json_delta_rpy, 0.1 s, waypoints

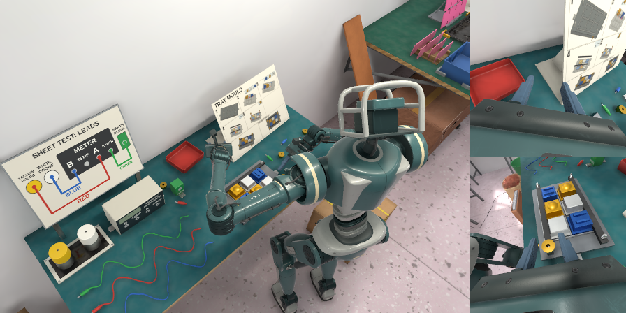R 246 155 96, -26 73 -63, 93 36 2, 41. L 450 393 140, 79 -22 -57, -26 -97 2, 53. Base. Camera -563 754 1362, 58 -26 -77, -35 -93 4

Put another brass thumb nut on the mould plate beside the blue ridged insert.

{"right": {"position": {"x": 8.8, "y": -5.5, "z": 9.7}, "rotation": {"roll": 0.1, "pitch": 0.0, "yaw": -3.3}}, "left": {"position": {"x": 0.1, "y": -0.7, "z": -0.2}}, "base": {"forward": -0.6, "left": 0.1, "turn_left": 0.0}}
